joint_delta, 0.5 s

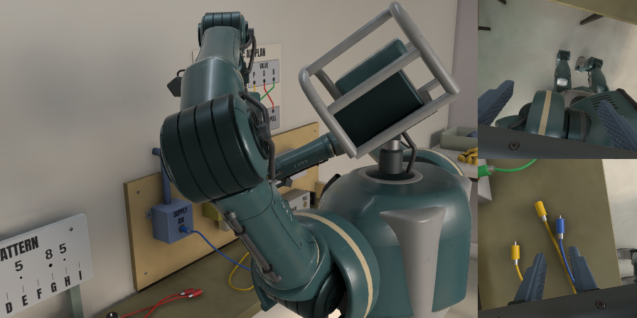R joints 107 45 -124 94 -95 82 -45, 497 -329 85, 3 -35 -94, -100 -5 -1, 30. L joints 10 137 47 114 -20 105 -127, 199 208 456, 0 0 -100, 0 -100 0, 110. Torso joints 437. Base. Camera -276 752 677, 62 -74 -27, -77 -64 -3

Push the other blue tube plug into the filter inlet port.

R481518496472511502552500 B500500500
